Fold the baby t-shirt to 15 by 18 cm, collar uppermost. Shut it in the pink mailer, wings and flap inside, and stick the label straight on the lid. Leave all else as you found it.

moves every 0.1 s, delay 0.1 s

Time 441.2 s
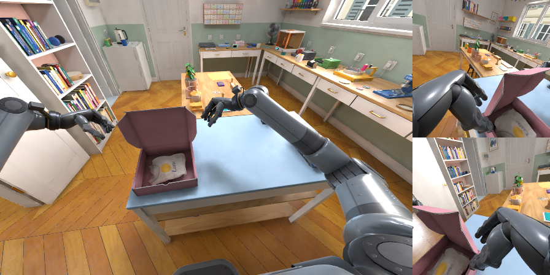C543 R505590376431567472462500593037t512500623i524555626m506552625r487549620e601585299 L407591358574567497497500400037t511500623i524445626m506449624r487448620e385583249 E491543

hold
hold
Lt505498501i500495501m500499500
Lt531481502i502475502m500488505r500494502
Lt555456491i506441493m500448507r497471506
Lt556433472i508426476m500423495r495440499
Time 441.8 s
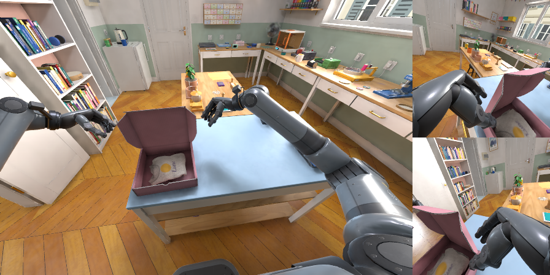C543 R506590376431567472462500593037t512500623i524555626m506552625r487549620e602585298 L407591358574567497497500400039t530491626i526430628m506442627r487444621e385583249 E491543

Lt527423455i507440470m500420477r493423481
Lt491435458m500450475r494441475
Lt480461475m500474479r496467476
Lt484484491i501496495r499488488
Lm500495494r499494494
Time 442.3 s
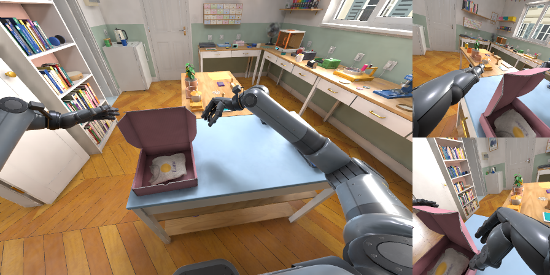C543 R506590376431567472462500593037t512500623i524555626m506552625r487549620e602585298 L407591358574567497497500400028t562399575i533359599m506351606r479360601e385583249 E491543

Rt505502501i500505501m500501500 Lt498499499
Rt531519502i503529502m500515505r499506502 Lt498499500
Rt555544491i506561492m500548506r497530506 Lt499500500r500500499
Rt556567472i508574475m500583489r494567497 Lt499500500r500499498
Rt527577455i506558470m500581474r493577482 Lr500500499
